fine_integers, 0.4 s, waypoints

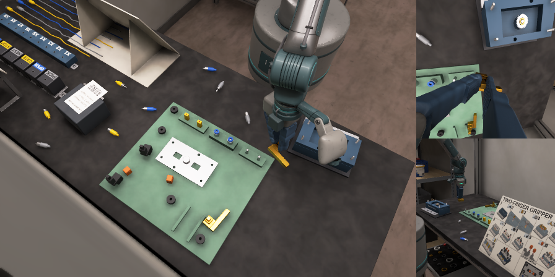R 539 165 124, 8 16 -98, 37 91 18, 10. Base. Camera 948 195 810, -41 -27 -87, -53 85 -1
53852,16480,12412,5920,30266,2688,989,0,0,0

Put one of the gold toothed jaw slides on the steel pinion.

44968,22786,13325,621,31193,3152,43,62,4,3
